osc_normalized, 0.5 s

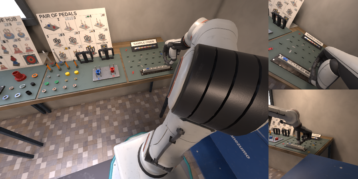R 495 -295 46, 4 5 -100, 99 -15 4, 0, tips 25 56 154, 26 75 156, 9 61 100, -14 57 90, -30 56 80. Base. Camera 12 109 510, 59 -21 -78, -36 -93 -1

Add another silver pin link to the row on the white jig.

[-0.041, 0.029, -0.084, -0.141, 0.031, -0.023, 1.00, 0.000, 0.000, 0.000, 0.000, 0.000, 0.000, 0.000, 0.000, 0.000, 0.000, 0.000, 0.000, 0.000, 0.000, 0.000, 0.000, 0.000, 0.000]
